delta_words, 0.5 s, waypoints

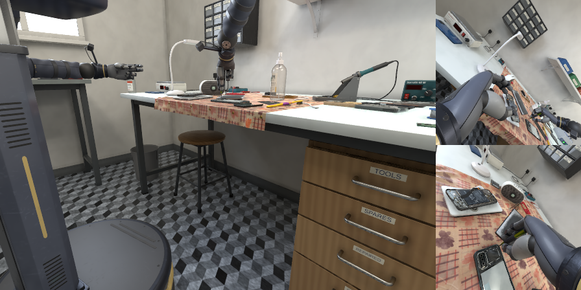R 17 39 1001, 0 99 16, -4 -16 99, 3, tips 16 37 123, 24 58 125, 6 52 124, -10 43 56, -22 42 51. L -383 -48 1109, 97 0 -24, -24 0 -97, 35, tips 15 -22 124, 24 -72 125, 6 -72 125, -10 -40 66, -22 -39 59. Base. Camera 856, 0 29 96, 100 0 0

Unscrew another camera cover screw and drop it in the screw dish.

R left 3 down 8 near 1 cw 37 open 19t500492500i500509500m500515501r500498506l501498505 L right 1 down 1 away 1 tipaway 0 close 1t500500500i500500500m500500500r500500500l500500499 B500500500
